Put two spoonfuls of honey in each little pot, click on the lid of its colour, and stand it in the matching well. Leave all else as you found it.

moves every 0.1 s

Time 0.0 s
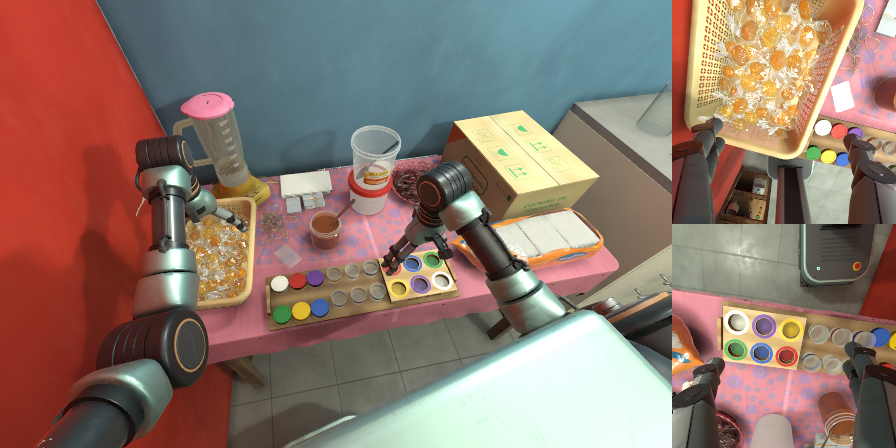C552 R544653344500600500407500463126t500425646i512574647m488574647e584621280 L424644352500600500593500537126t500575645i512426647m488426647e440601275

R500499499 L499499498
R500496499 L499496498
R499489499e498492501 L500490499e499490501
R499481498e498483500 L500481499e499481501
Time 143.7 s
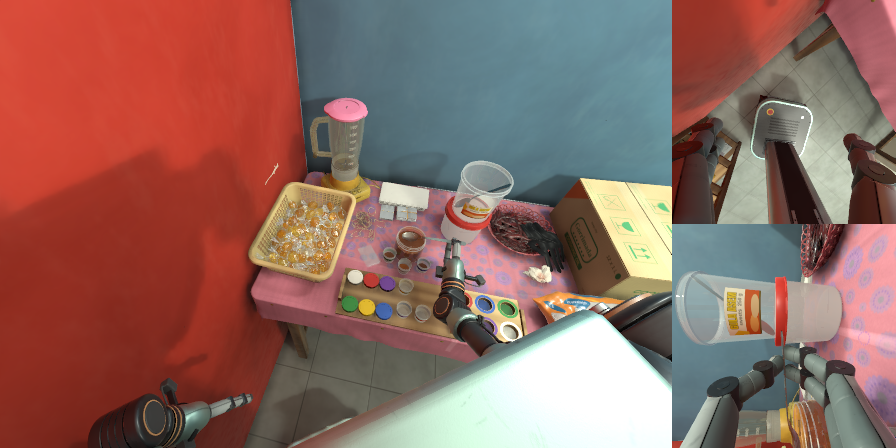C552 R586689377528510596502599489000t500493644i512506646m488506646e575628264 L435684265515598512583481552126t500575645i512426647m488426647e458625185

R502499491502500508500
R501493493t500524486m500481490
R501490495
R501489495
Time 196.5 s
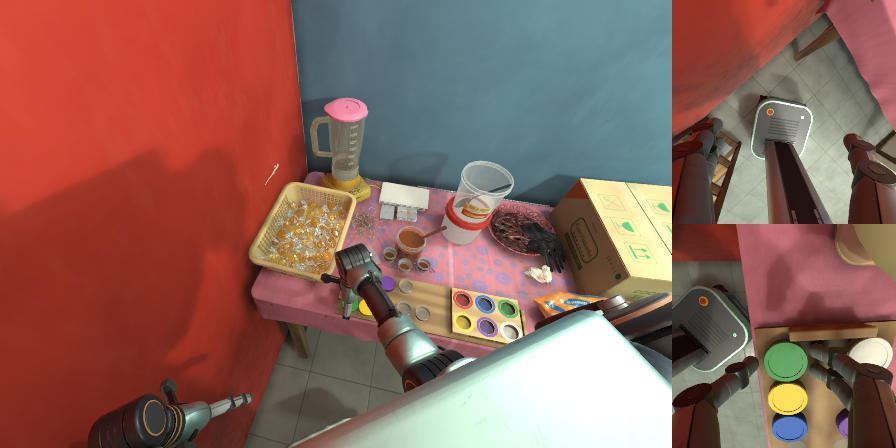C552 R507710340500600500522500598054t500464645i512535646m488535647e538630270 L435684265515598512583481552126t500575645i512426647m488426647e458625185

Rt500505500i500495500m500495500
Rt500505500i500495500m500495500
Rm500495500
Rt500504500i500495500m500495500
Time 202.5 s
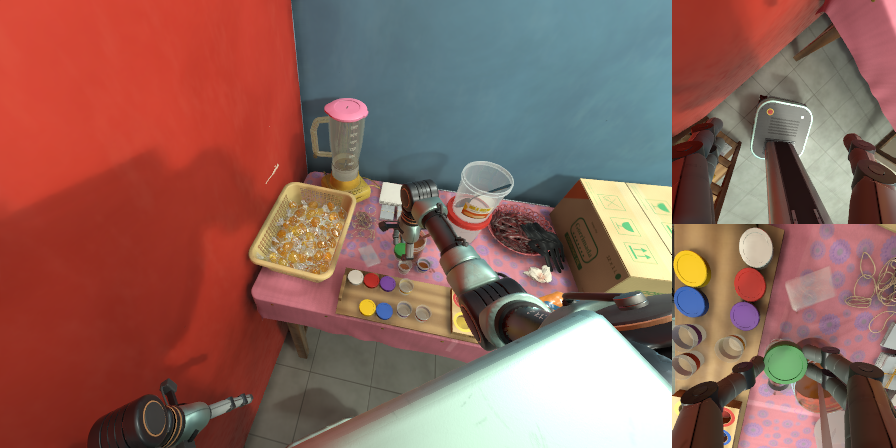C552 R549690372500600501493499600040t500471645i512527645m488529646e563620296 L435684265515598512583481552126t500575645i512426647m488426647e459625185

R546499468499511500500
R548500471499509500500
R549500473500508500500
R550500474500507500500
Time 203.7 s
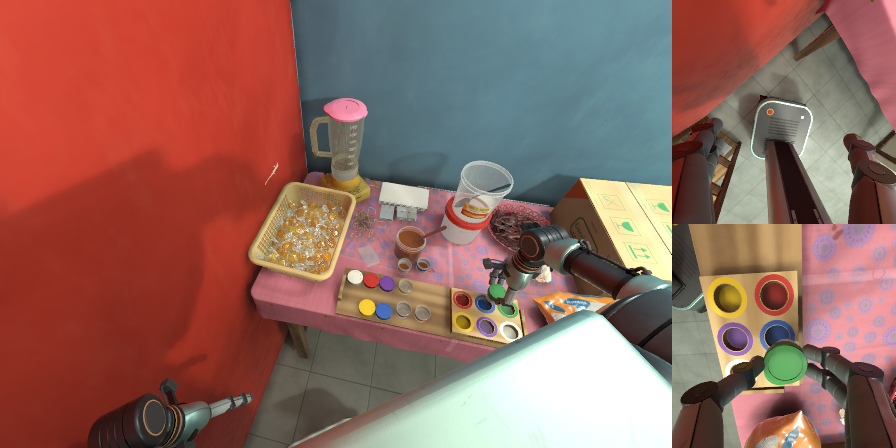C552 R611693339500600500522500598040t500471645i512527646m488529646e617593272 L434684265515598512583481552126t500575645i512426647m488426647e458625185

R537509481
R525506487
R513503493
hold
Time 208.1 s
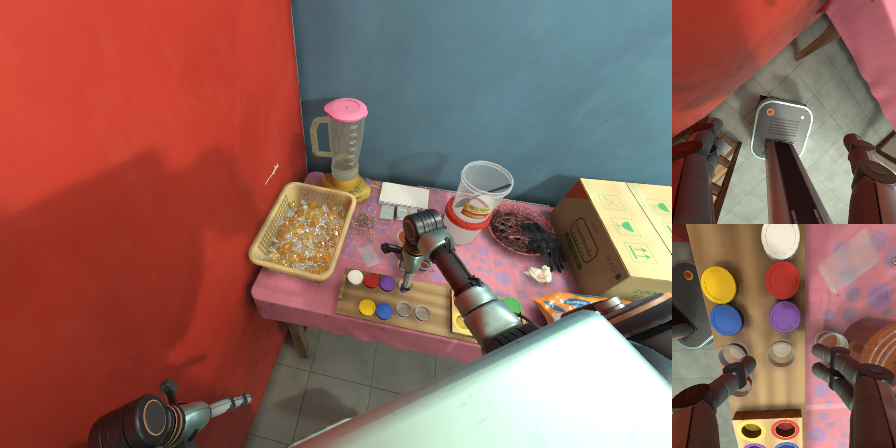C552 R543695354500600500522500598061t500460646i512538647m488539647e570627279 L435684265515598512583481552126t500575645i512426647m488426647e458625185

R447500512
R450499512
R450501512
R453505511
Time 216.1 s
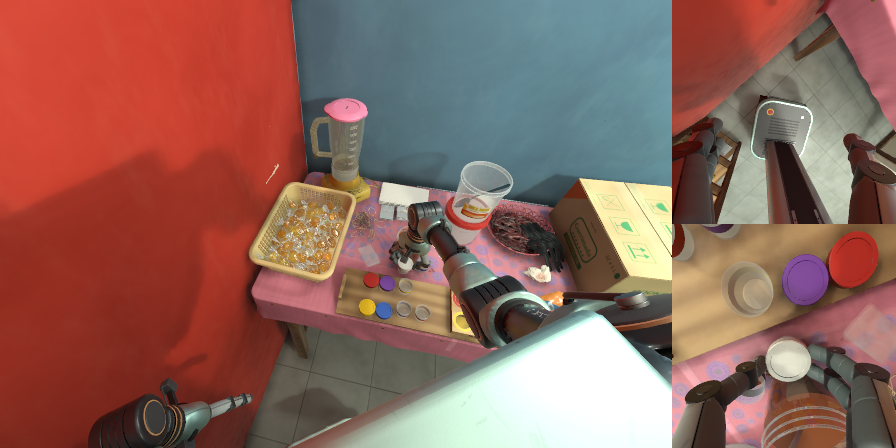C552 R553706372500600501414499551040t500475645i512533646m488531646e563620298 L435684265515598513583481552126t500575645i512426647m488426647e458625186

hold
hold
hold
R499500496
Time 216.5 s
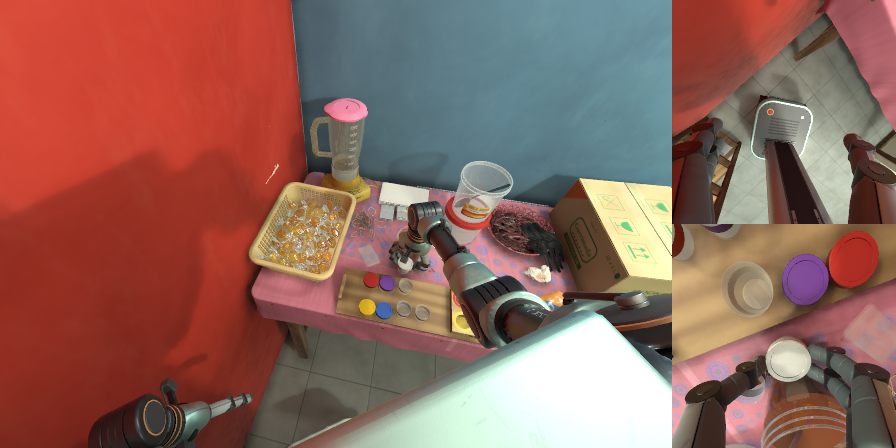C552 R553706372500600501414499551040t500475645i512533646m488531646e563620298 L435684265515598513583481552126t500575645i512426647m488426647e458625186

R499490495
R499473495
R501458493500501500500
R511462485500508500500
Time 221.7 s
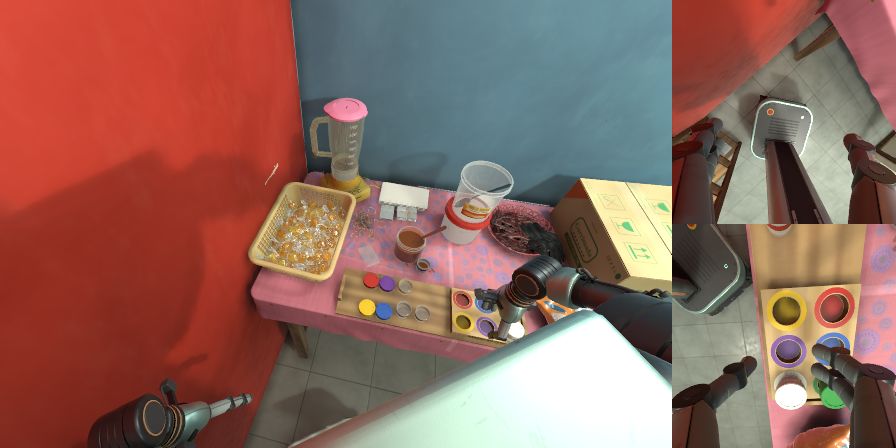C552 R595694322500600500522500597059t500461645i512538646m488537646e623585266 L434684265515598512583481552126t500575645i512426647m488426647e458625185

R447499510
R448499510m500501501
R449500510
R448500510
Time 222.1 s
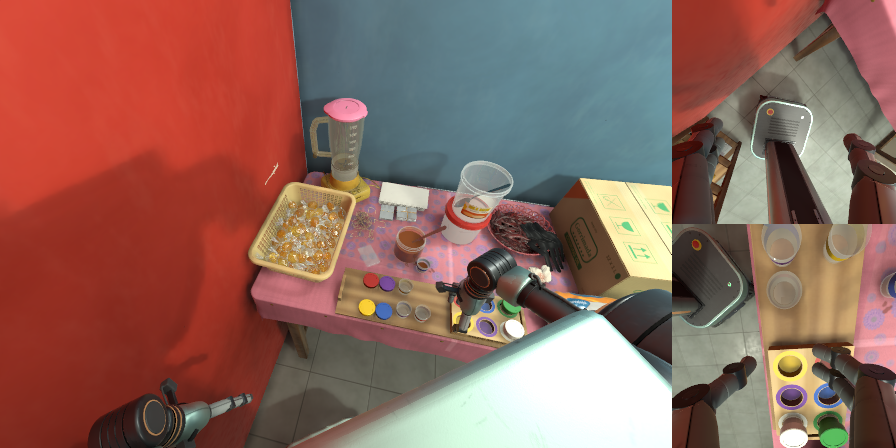C552 R574695326500600500522500598060t500461645i512538646m488539647e609606260 L435684265515598512583481552126t500575645i512426647m488426647e458625185

R448500509
R448500509
R448500509
R447500510
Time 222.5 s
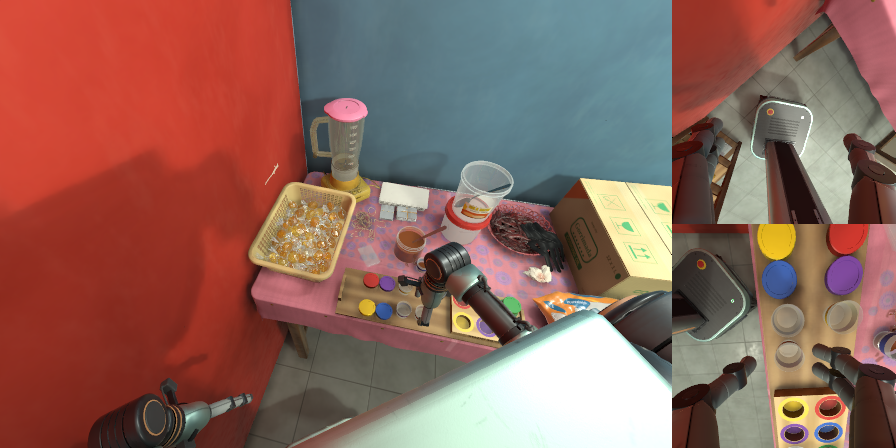C552 R552695331500600500522500598060t500461645i512538646m488539647e587623259 L435684265515598512583481552126t500575645i512426647m488426647e458625185

R450502509
R452505509
R460508507
R474509504
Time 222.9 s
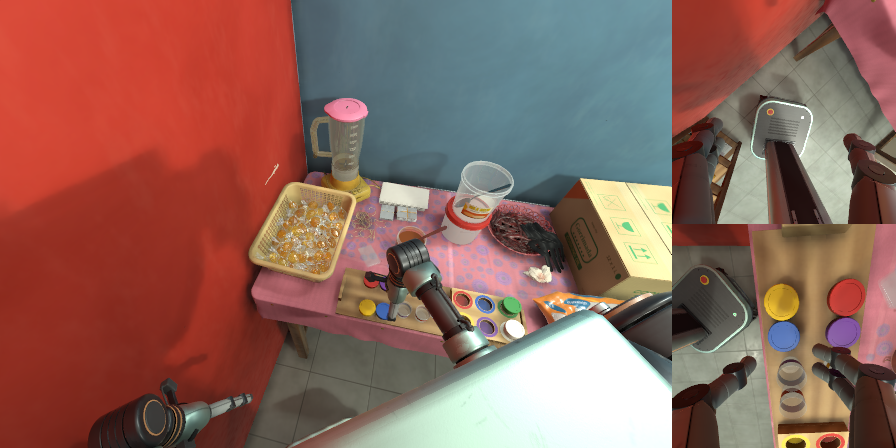C552 R534698334500600500522500598060t500461645i512539646m488539647e565631261 L435684265515598512583481552126t500575645i512426647m488426647e459625185

R487507502
R496503500
hold
hold
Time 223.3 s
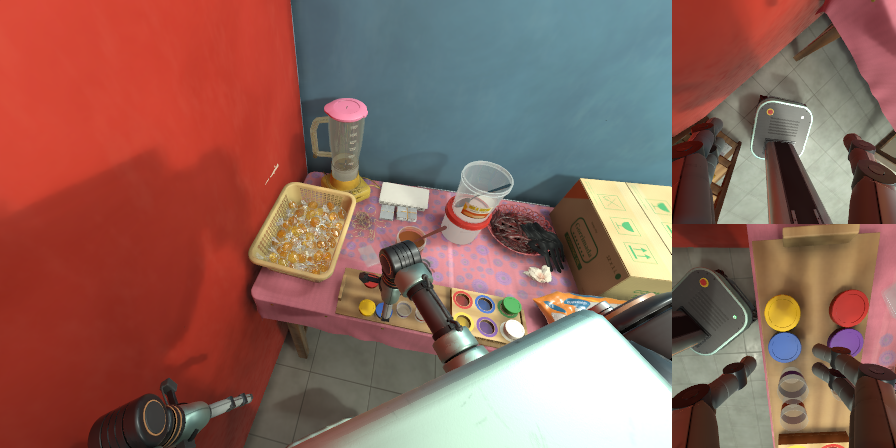C552 R531699335500600500522500598060t500461645i512539646m488539647e560632261 L435684265515598512583481552126t500575645i512426647m488426647e458625185

hold
hold
R500504499
R501511499
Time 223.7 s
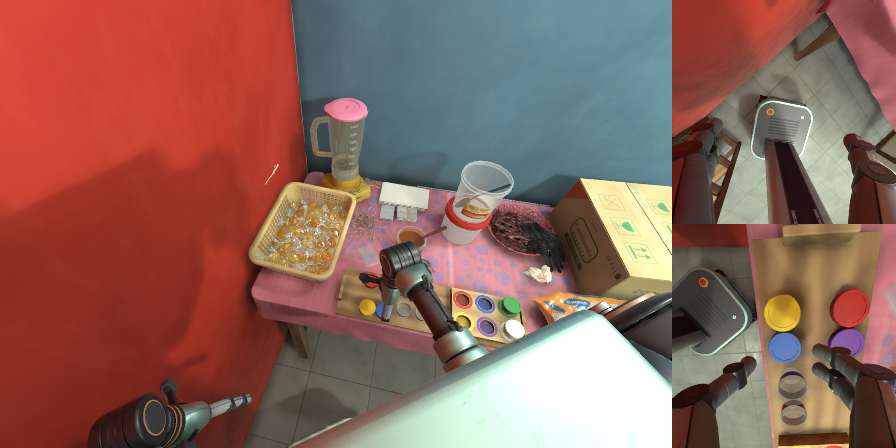C552 R532700335500600500522500598060t500461645i512539646m488539647e561632261 L435684265515598512583481552126t500575645i512426647m488426647e458625185

R501519499
R501523499
R500519499
R500512499t500504501i500496501m500496500
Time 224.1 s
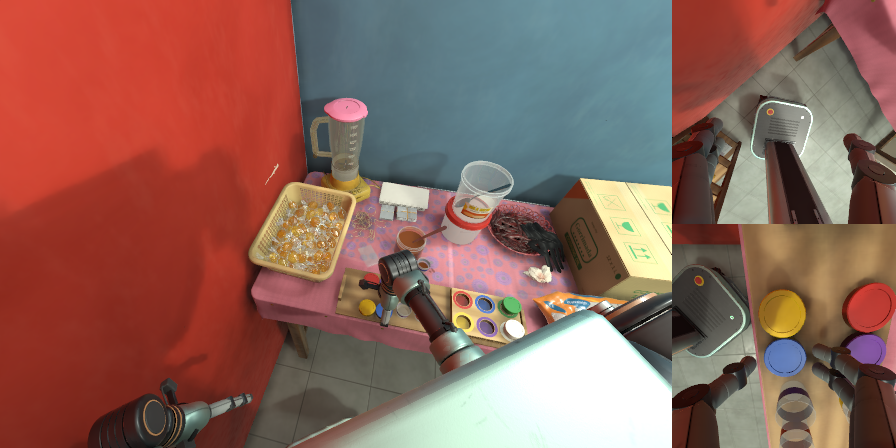C552 R532709335500600500522500598060t500461645i512538646m488539647e559632262 L435684265515598512583481552126t500575645i512426647m488426647e458625185

R500506499t500505501i500495501m500495500
R500503499t500505500i500495500m500495500
Rt500505500i500495500m500495500
Rt500505500i500495500m500495500
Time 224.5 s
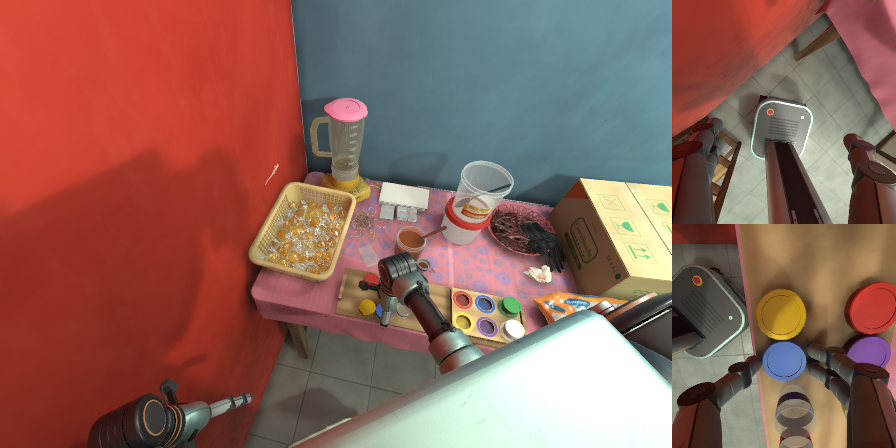C552 R532710335500600500522500598049t500467646i512533647m488534647e559632263 L435684265515598512583481552126t500575645i512426647m488426647e458625185

R500500498t500505500i500495500m500495500
Rt500505500i500495500m500495500
Rt500500499i500499500m500494500
Rt500505499i500496499m500496499
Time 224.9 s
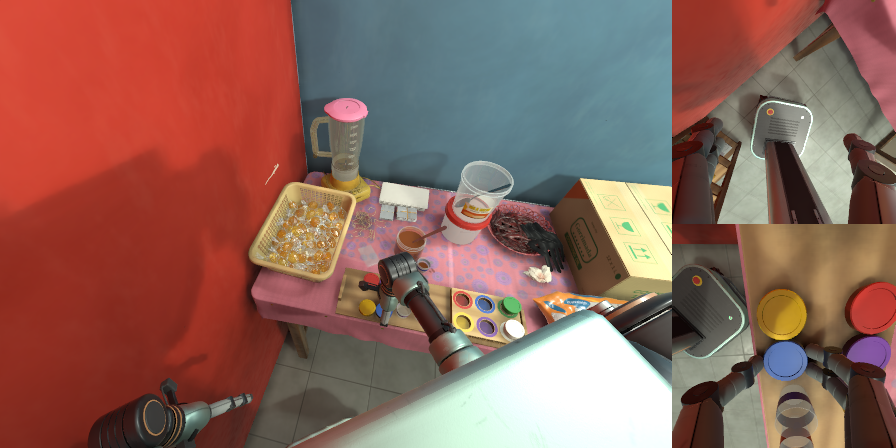C552 R532710335500600500522500598045t500469646i512531647m488531647e559632262 L435684265515598512583481552126t500575645i512426647m488426647e458625185

Rt500517495i500487497m500488497
Rt500528490i500480494m500481494
Rt500530488i500477493m500478493
Ri500476493m500477493
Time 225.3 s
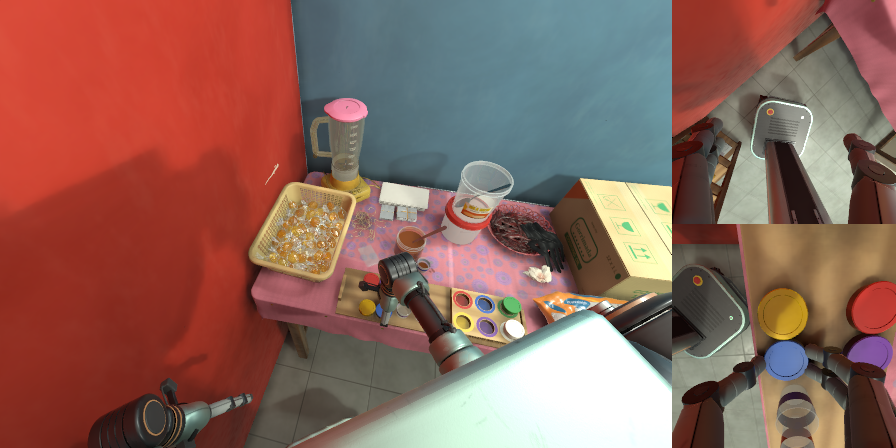C552 R532710334500600500522500598040t500472645i512530646m488529646e559632262 L435684265515598512583481552126t500575645i512426647m488426647e458625185

R500499500
R500492500
R500483500m500478494
R501469500500499500500
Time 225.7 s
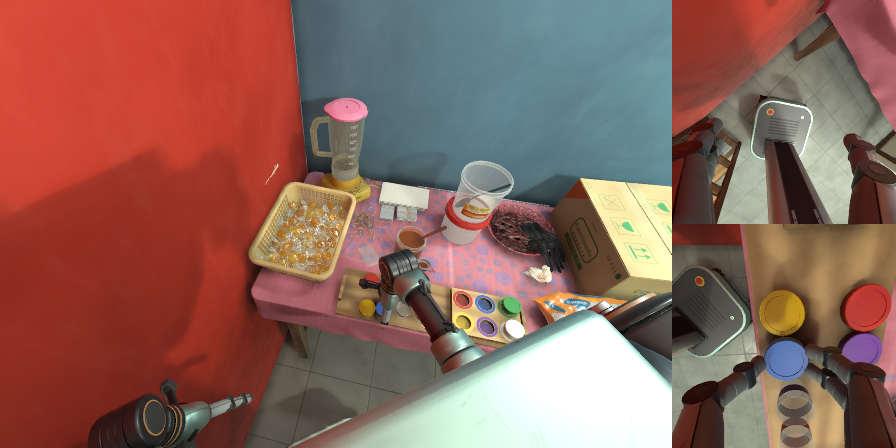C552 R532705334500600500522500598040t500472645i512530646m488529646e559632262 L435684265515598512583481552126t500575645i512426647m488426647e458625185

R502460501500496500500
R509467507500486500500
R516482513500474500500
R521493519500465500500
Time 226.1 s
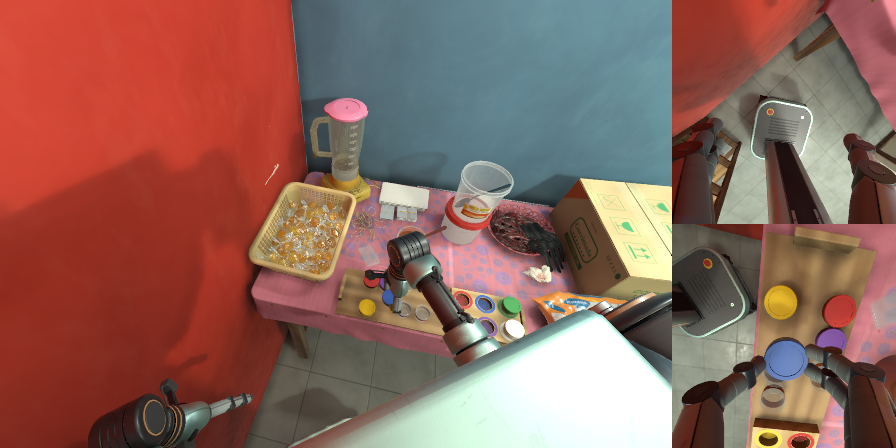C552 R537694339500600500495500600040t500472645i512530646m488529646e565631264 L435684265515598512583481552126t500575645i512426647m488426647e458625185

R523499521500461500500
R524500522500460500500
R524499521500459499500
R524499521500459499500
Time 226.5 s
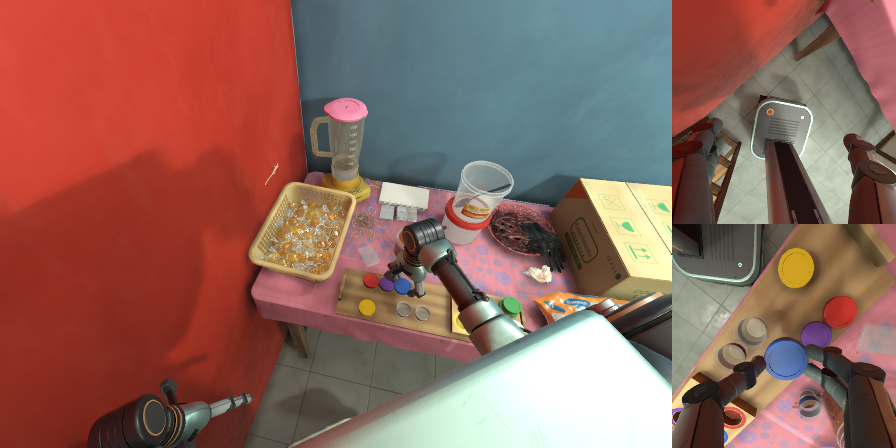C552 R546694348500600500441500581040t500472645i512530646m488529646e572628272 L435684265515598512583481552126t500575645i512426647m488426647e458625185

R524499521500459500500
R524499521500459500500
R523499521501459500500
R524500521501459500500
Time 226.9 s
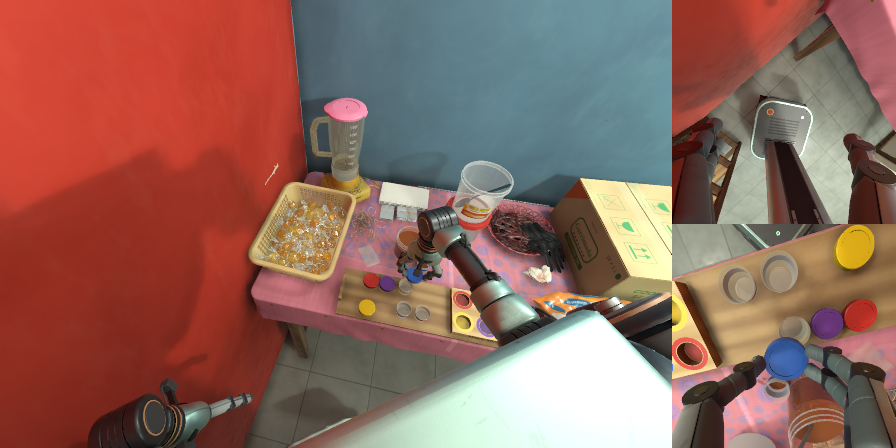C552 R555695356500600500409500541040t500472645i512530646m488529646e577624280 L435684265515598512583481552126t500575645i512426647m488426647e458625185

R524500521500459500500
R523499520500459500500
R522499520500461500500
R519499517501467499500
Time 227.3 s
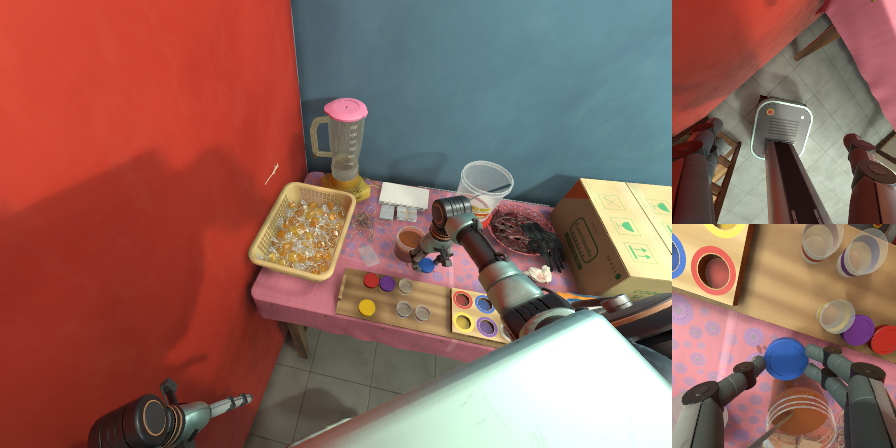C552 R566695366500600500402500479040t500472645i512530646m488529646e579620288 L435684265515598512583481552126t500575645i512426647m488426647e458625185

R513499515501474500500
R504501513500484500500
R498502513500492500500
R495502507
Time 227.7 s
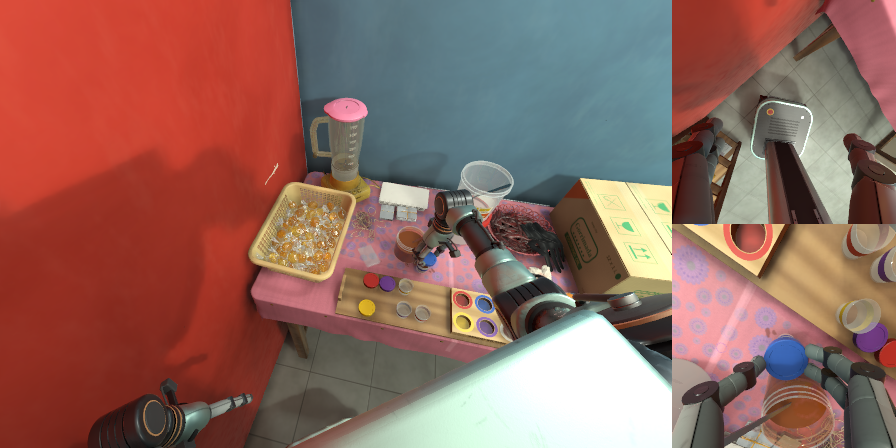C552 R568696371500600500408499460040t500472645i512530646m488529646e576618295 L435684265515598512583481552126t500575645i512426647m488426647e458625185

hold
hold
hold
hold
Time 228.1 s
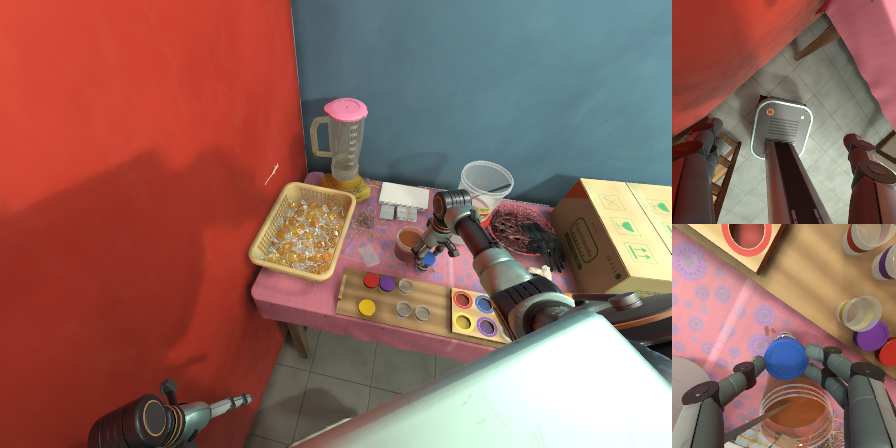C552 R567696372500600500409500459040t500472645i512530646m488529646e575618295 L435684265515598512583481552126t500575645i512426647m488426647e458625185

hold
hold
R499505500
R499511501
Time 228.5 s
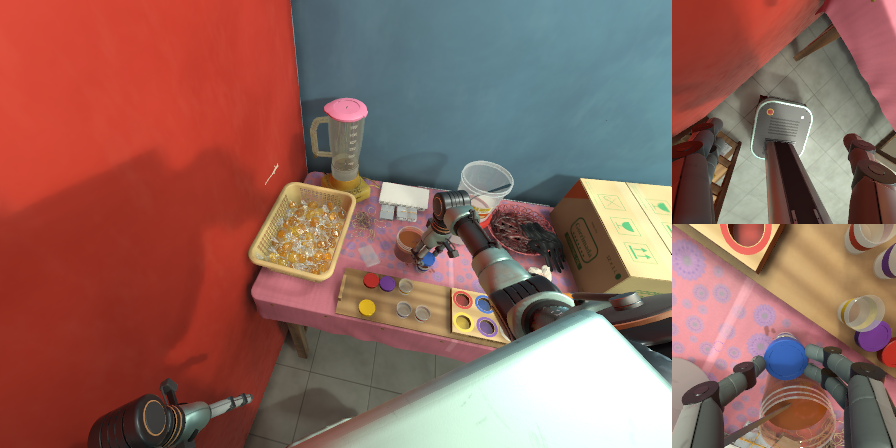C552 R567698372500600500409500459040t500472645i512530646m488529646e575618296 L435684265515598512583481552126t500575645i512426647m488426647e458625185

R499512501
R499510500
R499508499
R500506498
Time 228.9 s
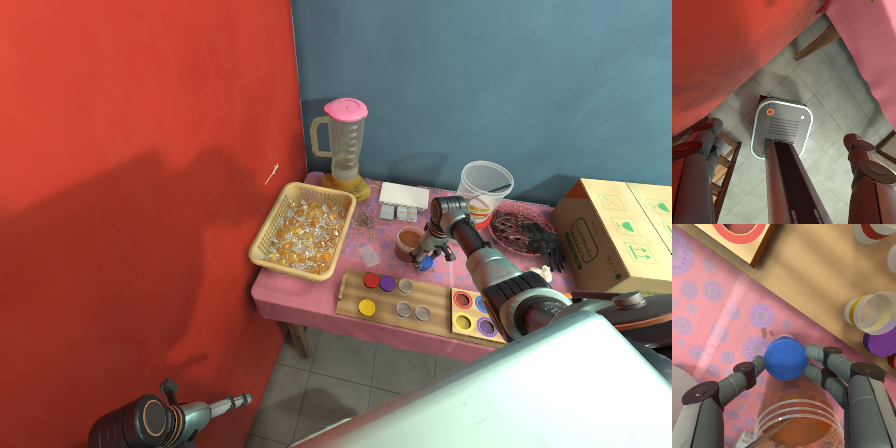C552 R567703372500600500409500459040t500472645i512530646m488529646e572617297 L435684265515598512583481552126t500575645i512426647m488426647e458625184

R500504499
R500504499
hold
hold
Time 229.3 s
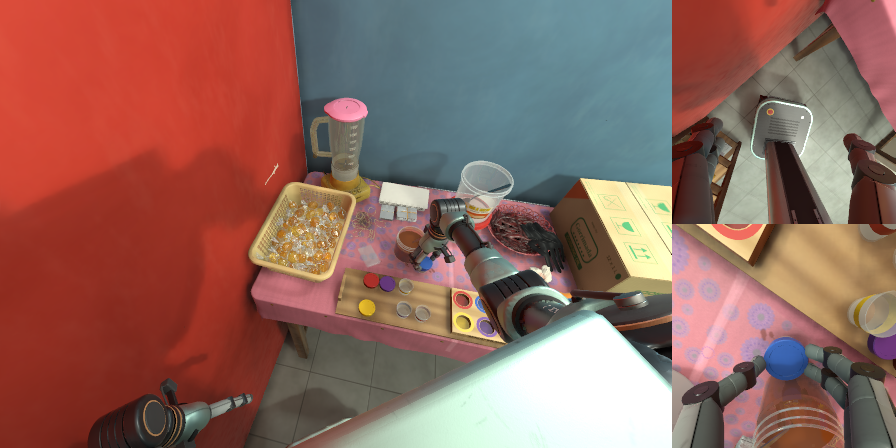C552 R567704372500600500409500459040t500472645i512530646m488529646e571617298 L435684265515598512583481552126t500575645i512426647m488426647e458625185

hold
hold
hold
R500502499
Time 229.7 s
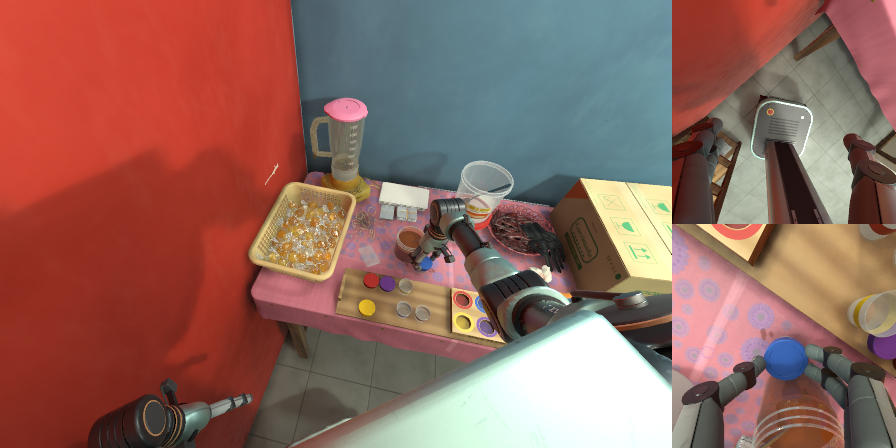C552 R567704372500600500409500459040t500472645i512530646m488529646e571617298 L435684265515598512583481552126t500575645i512426647m488426647e458625185

R500504499
R500506499
R500509499
R500510498
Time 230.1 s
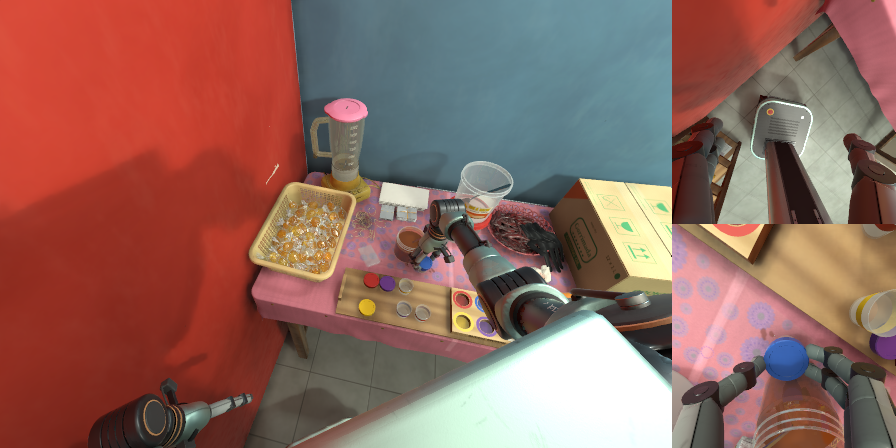C552 R568705374500600500409500459040t500473645i512531646m488529646e570617300 L435684265515598513583480552126t500575645i512426647m488426647e459625186

R500511498
hold
R500510498
hold
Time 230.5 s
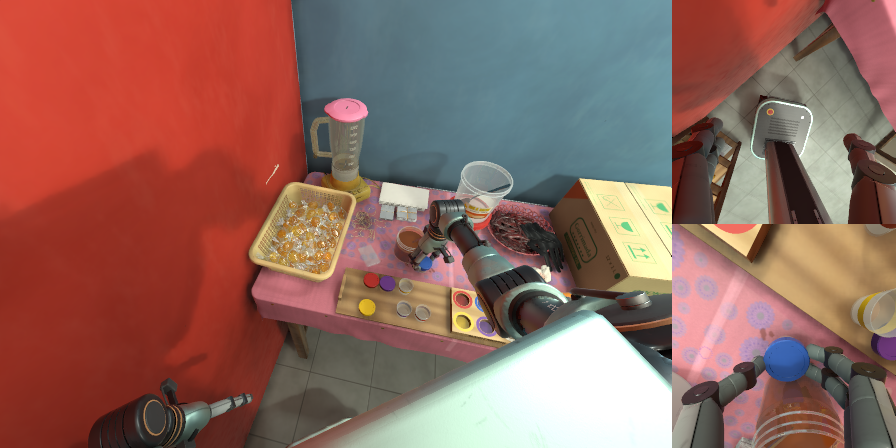C552 R568706374500600500409500459040t500473644i512531646m488529646e570617301 L435684265515598513583481552126t500575645i512426647m488426647e459625186

hold
hold
hold
R500501496
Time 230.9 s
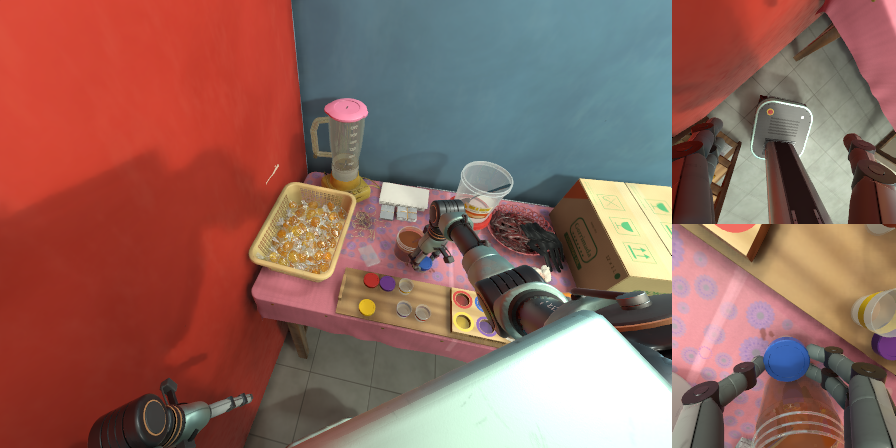C552 R568706374500600500409500459040t500473644i512531646m488529646e570617301 L435684265515598513583481552126t500575645i512426647m488426647e459625186

R501491495
R502476495
R503461494500501499500
R507462490500507499500
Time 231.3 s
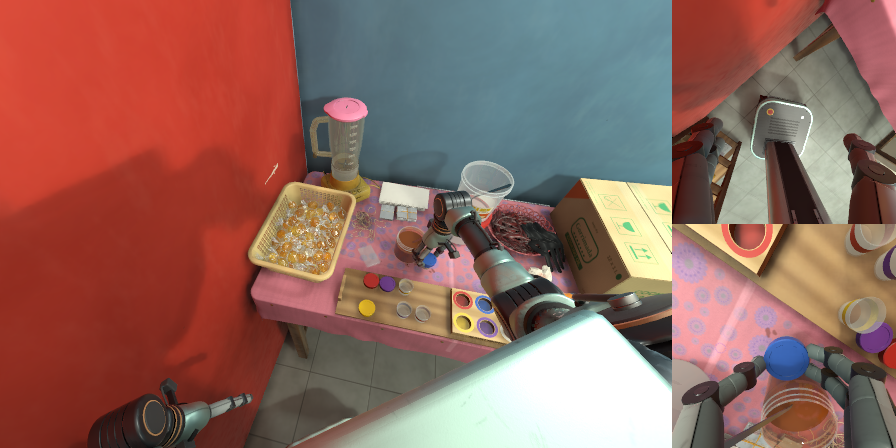C552 R568695371500600500408500461040t500473644i512531647m488529646e575618294 L435684264515598512583481552126t500575645i512426647m488426647e458625184

R510471487500515500500
R515484485500525501500
R519494483500533501500
R521499481500537500500
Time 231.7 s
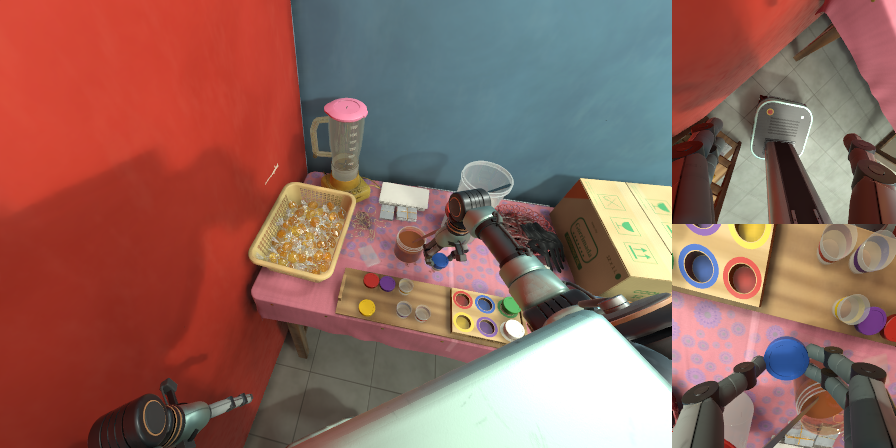C552 R575690365500600500400500499040t500473644i512531647m488529646e586616288 L435684265515598512583481552126t500575645i512426647m488426647e458625185

R520499480500538500500
R520499480500537500500
R521499480500538500500
R521499481500538500500
